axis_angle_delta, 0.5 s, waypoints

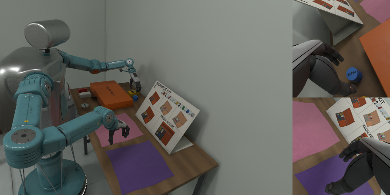R 421 -310 117, 0 0 -100, 82 57 0, 70, tips 15 4 124, 21 89 125, 4 90 125. L 639 288 97, -1 -1 -100, -48 88 0, 63, tips 15 -8 125, 21 -86 125, 4 -86 125. Base. Camera 305 -983 730, 30 83 -47, 96 -27 12

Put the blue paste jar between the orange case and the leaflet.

right position: 0.0 0.0 0.0; rotation: 0.97 -0.15 0.17 0.1; gripper: 7.0; thumb: 0.0 0.0 0.0; index: 0.0 -0.1 0.0; middle: 0.0 0.0 0.0
left position: 2.3 -0.8 -0.1; rotation: 0.22 -0.48 0.85 0.9; gripper: 6.4; thumb: 0.0 0.0 0.0; index: 0.0 0.0 0.0; middle: 0.0 0.0 0.0
base: 0.0 0.0 0.0
